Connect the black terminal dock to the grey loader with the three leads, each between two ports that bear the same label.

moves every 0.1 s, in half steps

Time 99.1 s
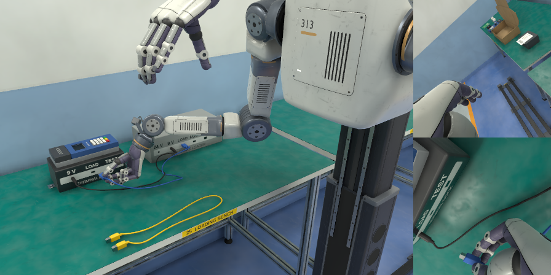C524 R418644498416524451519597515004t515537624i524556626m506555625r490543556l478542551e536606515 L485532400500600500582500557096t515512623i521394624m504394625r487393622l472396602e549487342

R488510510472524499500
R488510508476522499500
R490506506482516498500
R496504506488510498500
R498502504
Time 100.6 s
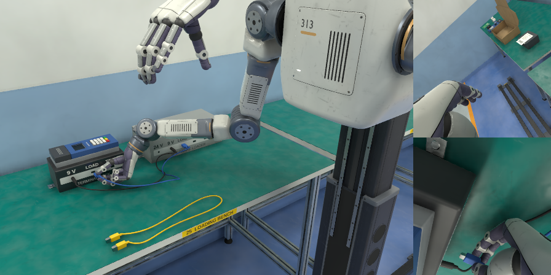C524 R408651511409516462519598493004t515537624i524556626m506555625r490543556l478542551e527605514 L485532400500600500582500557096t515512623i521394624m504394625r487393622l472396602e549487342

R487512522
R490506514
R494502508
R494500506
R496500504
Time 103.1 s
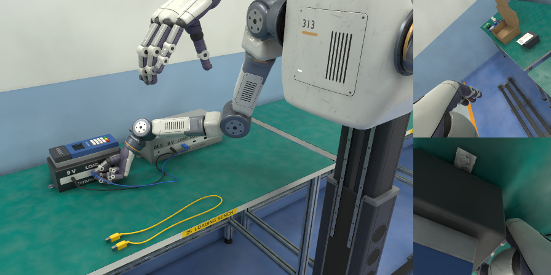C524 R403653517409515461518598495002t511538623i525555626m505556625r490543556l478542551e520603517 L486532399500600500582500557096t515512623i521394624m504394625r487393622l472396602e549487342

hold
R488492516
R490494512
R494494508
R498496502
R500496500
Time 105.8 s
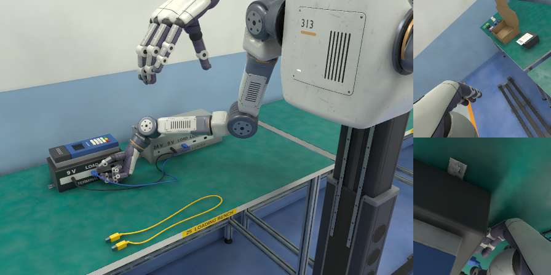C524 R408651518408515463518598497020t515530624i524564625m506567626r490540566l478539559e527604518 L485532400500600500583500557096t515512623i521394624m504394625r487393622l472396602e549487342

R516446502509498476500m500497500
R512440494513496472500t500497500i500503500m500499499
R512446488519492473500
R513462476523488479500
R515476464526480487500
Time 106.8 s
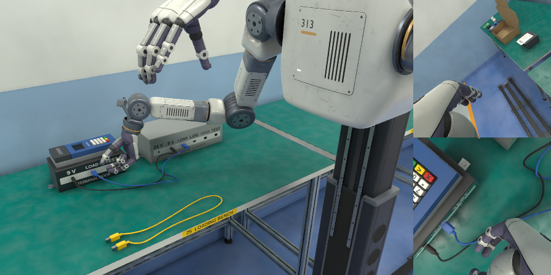C524 R417638504429554455535583543024t515527624i524566625m506566625r490540566l478539559e523600527 L485532400500600500582500557096t515512623i521394624m504394625r487393622l472396602e549487342

R517496448528472497500
R517496450528470497500
R517496450528470497500
R519498447528470497500
R517498448528472497500
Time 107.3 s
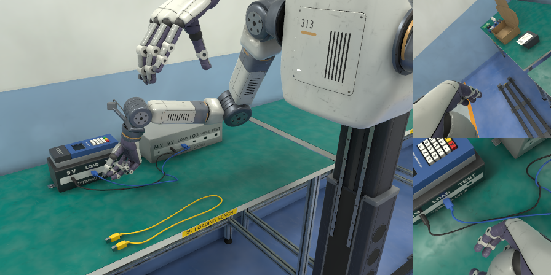C524 R423637490442567454522567570024t515527624i524566625m506566625r490540566l478539559e519598528 L485532400500600500582500557096t515512623i521394624m504394625r487393622l472396602e549487342

R517496448528470497500
R517496448530470497500
R519498447530470497500e468494493
R519498445528472497500e468494489
R519498445528470497500
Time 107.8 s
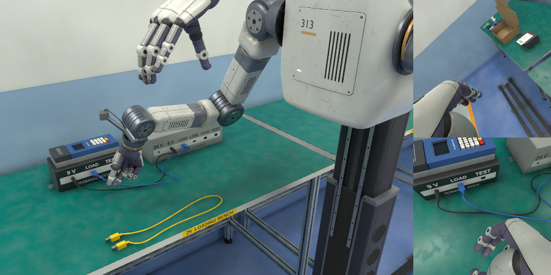C524 R428637477455580460502546589024t515527624i524566625m506566625r490540566l478539559e512597526 L485532400500600500582500557096t515512623i521394624m504394625r487393622l472396602e549487342

R517496446528470497500
R517500450528472497500
R517502450528472497500
R517510454528470497500
R513516458528470497500
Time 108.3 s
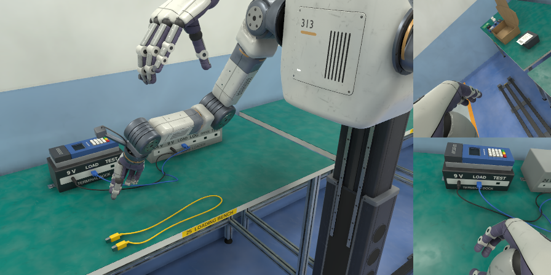C524 R432638464466590471479523595024t515527624i524566625m506566625r490540566l478539559e504597519 L485532400500600500582500557096t515512623i521394624m504394625r487393622l472396602e549487342

R513524462528470497500
R511528464528472497500
R511530466528472497500e479498475
R511530466528470497500e479498475
R511530468528472497500e483500472
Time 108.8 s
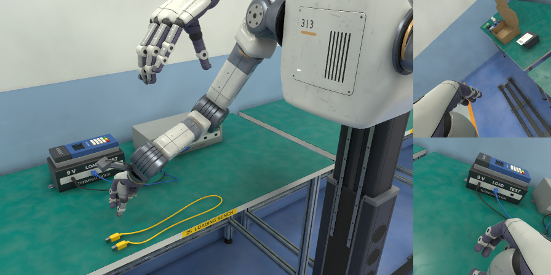C524 R436645455474596487455499589024t515527624i524566625m506566625r490540566l478539559e499597512 L485532400500600500582500557096t515512623i521394624m504394625r487393622l472396602e549487342

R511528468526474497500
R509524472522478499500
R506516482514484500500
R504510490508490500500
hold
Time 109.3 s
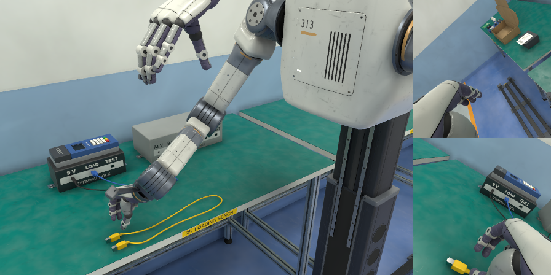C524 R438650450476597499440486579024t515527624i524566625m506566625r490540566l478539559e497597506 L485532400500600500582500557096t515512623i521394624m504394625r487393622l472396602e549487342

hold
hold
R494512496498500498500
R488526492
R488536490498500498500
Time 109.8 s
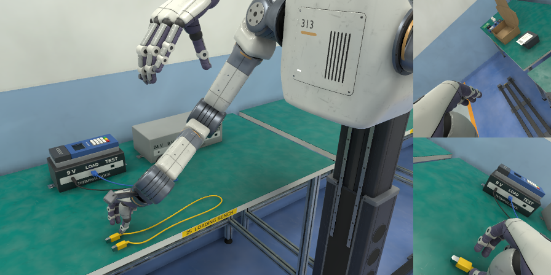C524 R437653449477597499440487579024t515527624i524566625m506566625r490540566l478539559e497597505 L485532400500600500582500557096t515512623i521394624m504394625r487393622l472396602e549487342

R490538494498500498500
R494530496
R498518498
R500508500
hold
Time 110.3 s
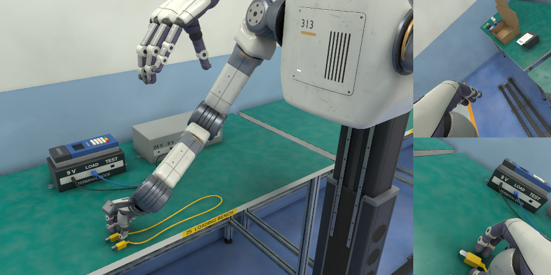C524 R435659448478597498439488579024t515527624i524566625m506566625r490540566l478539559e498598502 L485532400500600500582500557096t515512623i521394624m504394625r487393622l472396602e549487342

hold
R500500500t500506500i500495500m500496500
hold
Ri500494500m500496500
Rt500505500i500494500m500496500
Rt500504500i500494500m500496500
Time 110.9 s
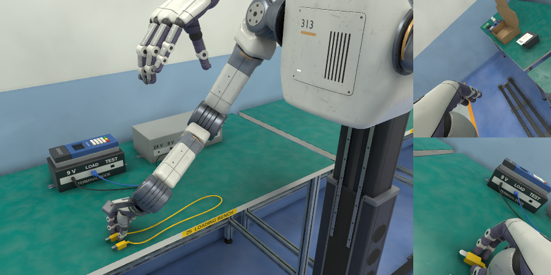C524 R435659448478597498439488579013t515533625i524560626m506562625r490540566l478539559e498598502 L485532400500600500582500557096t515512623i521394624m504394625r487393622l472396602e549487342

Rt500505500i500494500m500496501
Rt500499499i499499499m500496500
Rt500499499m500495500
Rm500494500
Rm500497500
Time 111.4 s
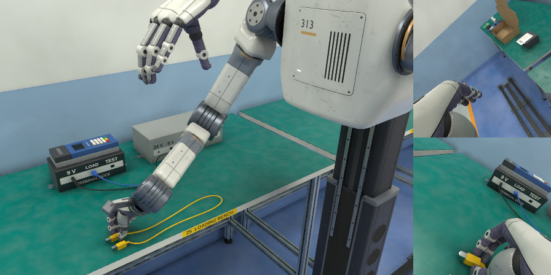C524 R435659448478597498439488579010t515532624i523558625m507555626r490540566l478539559e498598502 L485532400500600500582500557096t515512623i521394624m504394625r487393622l472396602e549487342

Rt501506499i500497500m500499499
Rt501512497i499495499m499498497r500500498l501501498
Rt501515496i499494498m499496497r500500497
R500498500t501513496i499493497m499495497l501501497
R500494500t501509497i499495498m500496498r500500497
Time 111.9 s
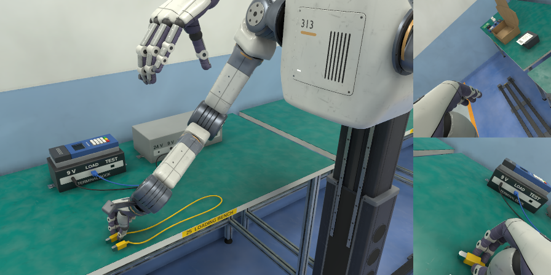C524 R435659448478597498439488579007t515535624i524558625m506555625r490541563l479540557e498598502 L485532400500600500582500557096t515512623i521394624m504394625r487393622l472396602e549487342

R500488500r500500497l500500498
R500482500l500500498
R500474500t501509498r500500497l500500498
R500470500e488492512
R500474500r500501497l500501498e488492510
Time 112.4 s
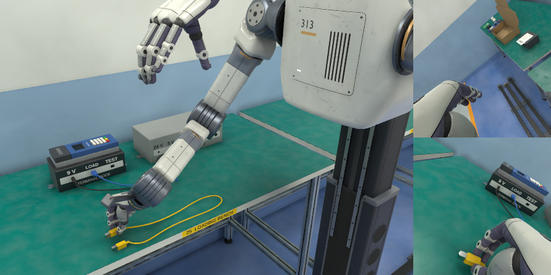C524 R435654448478597498439488579007t515534624i523558625m506555625r490540559l479540554e497598504 L485532400500600500582500557096t515512623i521394624m504394625r487393622l472396602e549487342

R500480500e494494506
R500488500
Rr500501498l500501498
hold
hold
